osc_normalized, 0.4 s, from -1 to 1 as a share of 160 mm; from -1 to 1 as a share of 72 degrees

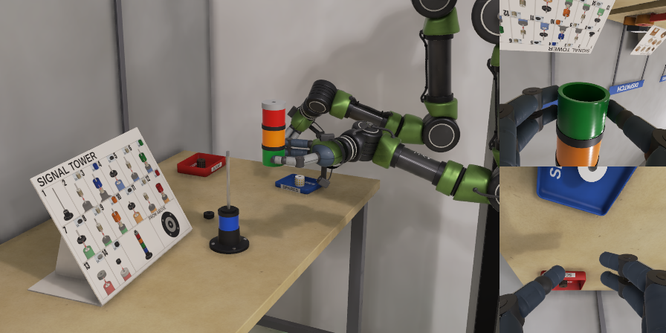R 462 -395 112, 55 -17 -82, 28 96 0, 37, tips 0 -28 146, 12 26 147, -12 26 147. L 545 173 275, 100 7 0, -7 100 0, 43, tips 0 29 144, 12 -30 146, -12 -30 146. Base. Camera 714 1618 744, -7 -94 -32, -100 8 -1

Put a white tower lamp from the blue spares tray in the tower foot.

[-0.244, 0.167, -0.162, 0.000, 0.000, 0.007, 0.42, 0.000, 0.000, 0.000, 0.000, 0.000, 0.000, 0.000, 0.000, 0.000, 0.000, 0.000, 0.000, 0.000, 0.000, 0.000, 0.56, 0.000, 0.000, 0.000, 0.000, 0.000, 0.000, 0.000, 0.000, 0.000, 0.000, 0.000, 0.000]
